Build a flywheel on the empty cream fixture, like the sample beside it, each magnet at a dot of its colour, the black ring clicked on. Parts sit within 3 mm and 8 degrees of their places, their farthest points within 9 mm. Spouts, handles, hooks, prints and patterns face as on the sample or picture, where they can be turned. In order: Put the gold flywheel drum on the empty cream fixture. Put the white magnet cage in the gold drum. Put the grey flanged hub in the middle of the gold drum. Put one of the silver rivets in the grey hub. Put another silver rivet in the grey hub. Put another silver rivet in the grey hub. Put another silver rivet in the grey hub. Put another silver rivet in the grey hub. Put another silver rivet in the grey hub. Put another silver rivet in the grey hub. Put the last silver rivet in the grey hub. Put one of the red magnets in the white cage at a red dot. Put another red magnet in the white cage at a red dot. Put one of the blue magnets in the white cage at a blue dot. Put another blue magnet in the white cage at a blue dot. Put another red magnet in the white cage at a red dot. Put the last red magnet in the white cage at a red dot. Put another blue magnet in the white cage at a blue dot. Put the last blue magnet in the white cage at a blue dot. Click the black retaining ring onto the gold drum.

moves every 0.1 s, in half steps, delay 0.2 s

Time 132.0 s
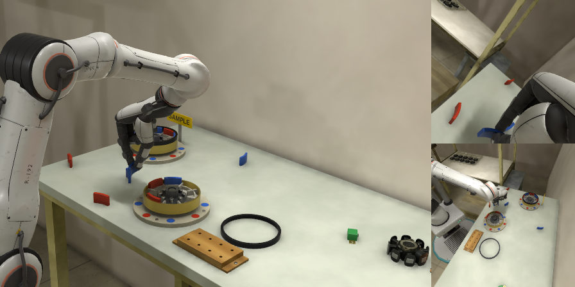C522 R457650584494600506419492558000t522555676i523577678m509564589r486561579l469560572e431564484

R528504462494464500500
R523508466496470501500
R516512475496478501500
R510516484494486500500
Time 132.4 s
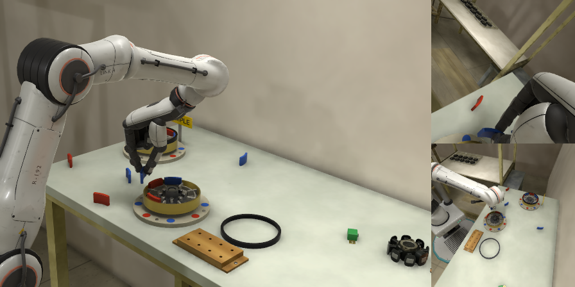C522 R463650576493600504406492534000t522555676i523577678m509564589r486561579l469560572e437567488

R503516492
R500510494
R499502496497498500500
hold
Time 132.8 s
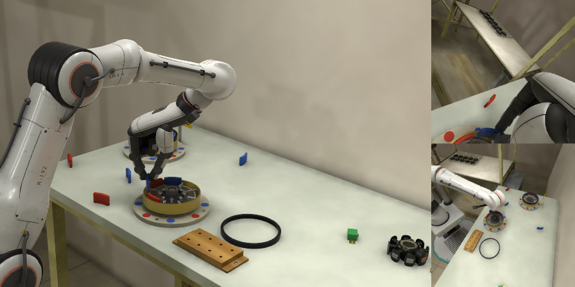C522 R466653573492600502403492523000t522555676i523577678m509564589r486561579l469560572e440569491

hold
R500498497500502500500
R500500497497506503500
R500504497494508502500
